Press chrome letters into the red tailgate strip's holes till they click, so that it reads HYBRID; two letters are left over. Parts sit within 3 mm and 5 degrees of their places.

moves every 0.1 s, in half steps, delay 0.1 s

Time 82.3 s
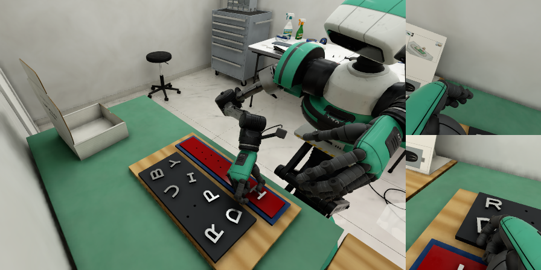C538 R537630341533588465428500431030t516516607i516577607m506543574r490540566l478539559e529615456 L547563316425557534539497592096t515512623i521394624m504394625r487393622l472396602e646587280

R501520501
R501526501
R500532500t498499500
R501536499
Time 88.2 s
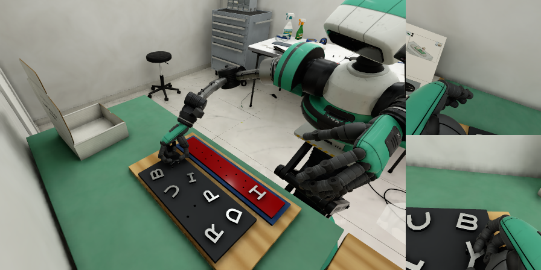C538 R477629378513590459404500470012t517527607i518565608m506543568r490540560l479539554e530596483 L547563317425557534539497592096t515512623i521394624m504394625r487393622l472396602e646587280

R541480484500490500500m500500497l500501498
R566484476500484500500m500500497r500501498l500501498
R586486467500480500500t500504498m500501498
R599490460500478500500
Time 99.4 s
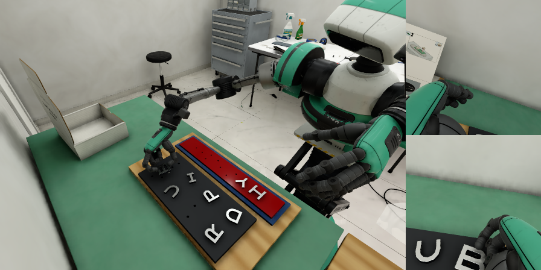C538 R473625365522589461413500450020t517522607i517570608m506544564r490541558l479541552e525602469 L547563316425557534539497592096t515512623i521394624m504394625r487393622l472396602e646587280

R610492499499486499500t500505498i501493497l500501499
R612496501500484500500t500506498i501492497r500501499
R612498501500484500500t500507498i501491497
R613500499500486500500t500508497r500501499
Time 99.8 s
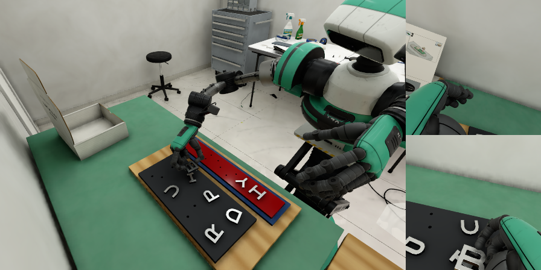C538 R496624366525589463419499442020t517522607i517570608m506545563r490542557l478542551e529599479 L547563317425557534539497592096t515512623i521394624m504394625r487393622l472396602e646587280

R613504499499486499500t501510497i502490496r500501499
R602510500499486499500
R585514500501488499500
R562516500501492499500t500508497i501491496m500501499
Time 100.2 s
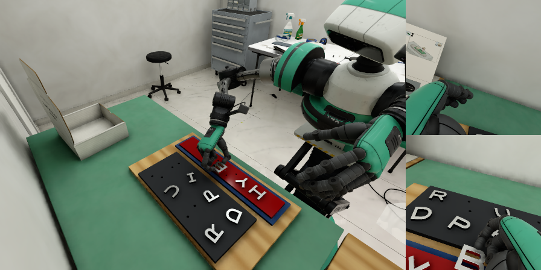C538 R517626366529589465424498435020t517522607i517570608m506545563r490543556l478542551e532598484 L547563317425557534539497592096t515512623i521394624m504394625r487393622l472396602e646587280

R538518501500494500500t500507498i501492497
R520514500t500504498i501495498
Ri501495498
Rm500499501
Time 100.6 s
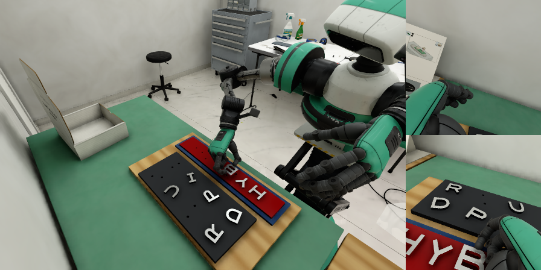C538 R523629366529589465426498433021t517522607i517570608m506546562r490543556l478542551e533598485 L547563317425557534539497592096t515512623i521394624m504394625r487393622l472396602e646587280

R500500500
hold
R500502503
R501504504497502500500
R501508504
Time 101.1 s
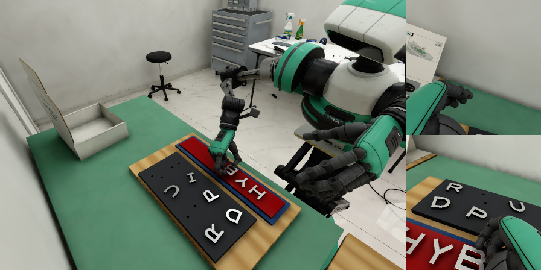C538 R523629367529589465426498433020t517522607i517570608m506545563r490543556l478542551e533598486 L547563317425557534539497592096t515512623i521394624m504394625r487393622l472396602e646587280

R500510503
R499510501
R500512500
R500510500
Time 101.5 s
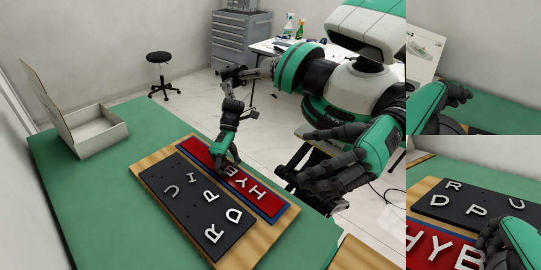C538 R523631367529589464425498434020t517522607i517570608m506545563r490543556l478542551e534598486 L547563317425557534539497592096t515512623i521394624m504394625r487393622l472396602e646587280

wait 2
Rt499503499i500496499
Rt500501500i500499500
Rt500499500i500501500
Rt500498500
Rt500497500i500502500
Rt500497500i500503500
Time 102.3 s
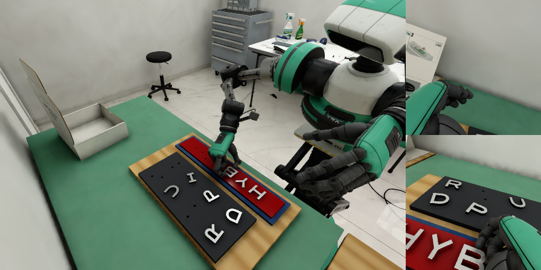C538 R523632367529589464425498434022t518521607i517571608m506545563r490543556l478542551e534598486 L547563317425557534539497592096t515512623i521394624m504394625r487393622l472396602e646587280

Rt499495501i499506500m500500502r500499501l500499501
Rt499497500m500499505r500497503l500499504
Rm500499507r500498506l500499503
Rm500499507l501499506
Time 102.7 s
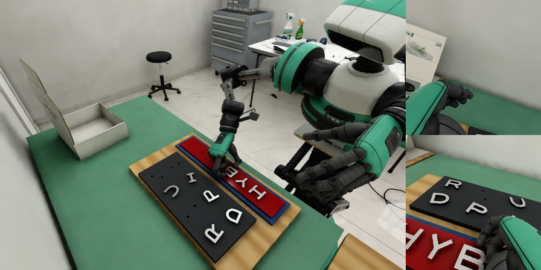C538 R523632367529589464425498434029t517516607i516577608m506544567r490540558l478540554e534598486 L547563317425557534539497592096t515512623i521394624m504394625r487393622l472396602e646587280

R500498500t499500500m500500505r500500503
R500488500m500500503r500500502l501499504
R499478499r500500502
R487480485m500500501r500500502
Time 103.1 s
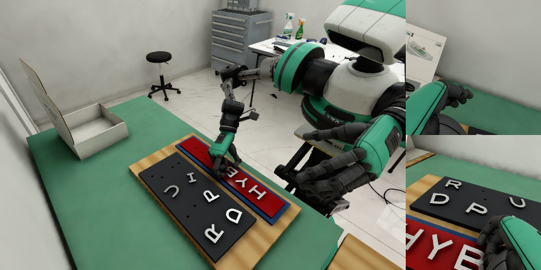C538 R523630367529589464425497434029t516516607i516578608m506543573r490540563l479539559e533598486 L547563317425557534539497592096t515512623i521394624m504394625r487393622l472396602e646587280

R476490470501500499500r500500502
R477502472503500497500r500500502
R486508483501500496500
R497514494e497500494
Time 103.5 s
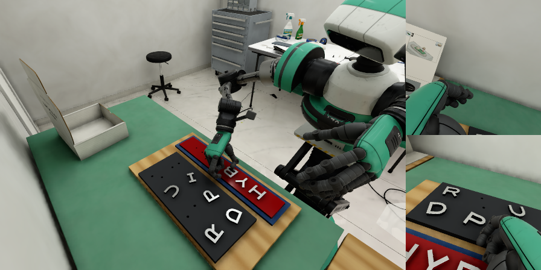C538 R519629362530589465425499433029t516516607i516578608m506543574r490540566l479539559e531603479 L547563316425558534539497592096t515512623i521394624m504394625r487393622l472396602e646587280

R500516500501500499500e500498500
R499518501
R500526500
R500532500
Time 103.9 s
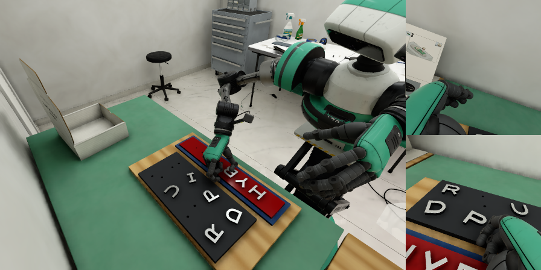C538 R519631362531588465426500433029t518517607i516578608m506543574r490540566l479539559e531603479 L548563317425557534539497592096t515512623i521394624m504394625r487393622l472396602e646586280

R501536499t497499500
R501536499t495499501
hold
Rt493498501
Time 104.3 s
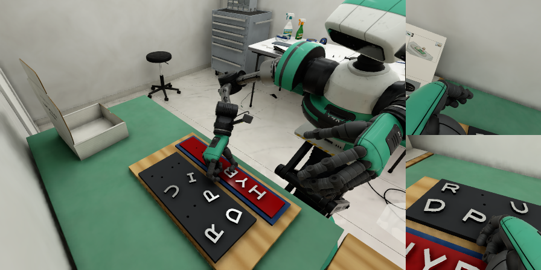C538 R519632362532588465426501433028t520518606i516578608m506543574r490540566l479539559e531603480 L548563317425557534539497592096t515512623i521394624m504394625r487393622l472396602e646587280

R501534496t492497501
R501530496t494502501i500497500
R501508496t496505501i500495500
R500484494t497505500i501495500
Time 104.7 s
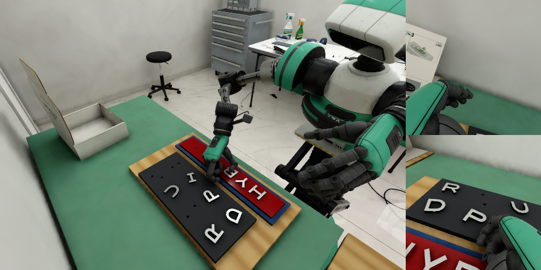C538 R519632362533588466426502433026t520518606i516576608m506543574r490540566l479539559e531603479 L548563317425557534539497592096t515512623i521394624m504394625r487393622l472396602e646587280

R496468482497500503500t497502500i500499499
R493462470497498503500t499501499i500497499m500500499r500500499l500500499
R486468446499494501500t500504499i501494498m500500497r500500497l500500498
R477474421499492501500t501501500i500498500m500500501r500501500l500500501
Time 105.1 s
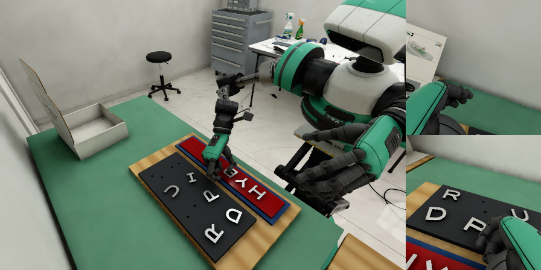C538 R517626358532588466426501432020t516522606i517571607m506543573r490540565l479539559e528605471 L547563316425557534539497592096t515512623i521394624m504394625r487393622l472396602e646587280

R470484403499492501500t500502500i500497500m500500501l500500501
R467492397500490500500t500499500i499502501m500500502r500500502
R468498395500490500500i500502501
R470500400499492501500
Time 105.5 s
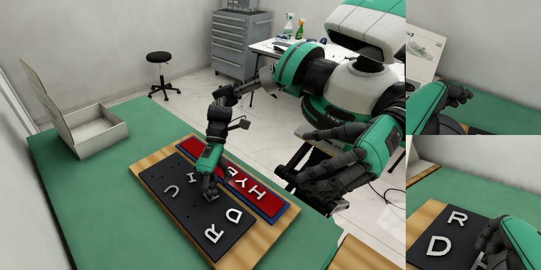C538 R512623337535588469432501427018t516524606i517569607m506543574r490540566l479539560e523609448 L547563316425558534539497592096t515512623i521394624m504394625r487393622l472396602e646586280

R474506412499492501500t500499501
R477510429499494501500
R483512452
R491512472499498501500
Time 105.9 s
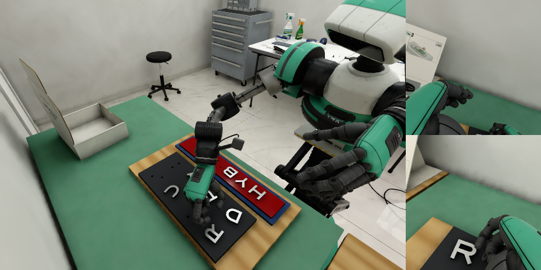C538 R507625320536589471436501423019t516523607i517571608m506543574r490540566l479539560e523608432 L547563316425557534539497592096t515512623i521394624m504394625r487393622l472396602e646586280

R496508490
hold
R499500501
hold
